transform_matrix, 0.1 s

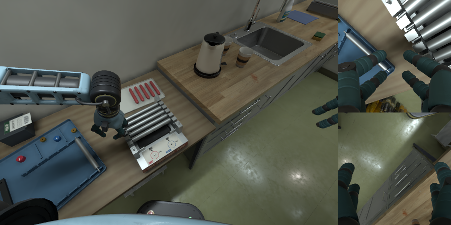R 327 -388 1071, 0 0 -100, 21 98 0, 112, tips 19 -66 131, 19 66 131, -19 66 131, -19 -66 131. L 362 232 884, 1 27 -96, 2 -96 -27, 23, tips 18 20 131, 19 -19 131, -19 -20 131, -19 20 131. Base. Camera 126 5 1347, 58 5 -81, 8 -100 0
right matrix: -0.978 0.209 0.002 0.327 0.209 0.978 0.000 -0.388 -0.002 0.001 -1.000 1.071; gripper: 0.112; thumb: 0.019 -0.066 0.131; index: 0.019 0.066 0.131; middle: -0.019 0.066 0.131; ring: -0.019 -0.066 0.131
left matrix: 1.000 0.018 0.009 0.362 0.015 -0.964 0.265 0.232 0.013 -0.265 -0.964 0.884; gripper: 0.023; thumb: 0.018 0.020 0.131; index: 0.019 -0.019 0.131; middle: -0.019 -0.020 0.131; ring: -0.019 0.020 0.131
base: 0.000 0.000 0.000

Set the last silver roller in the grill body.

right matrix: -0.978 0.209 0.002 0.327 0.209 0.978 -0.002 -0.388 -0.002 -0.002 -1.000 1.071
left matrix: 0.945 0.327 -0.012 0.348 0.327 -0.942 0.073 0.288 0.012 -0.073 -0.997 0.861; index: 0.019 -0.019 0.130; middle: -0.019 -0.019 0.131
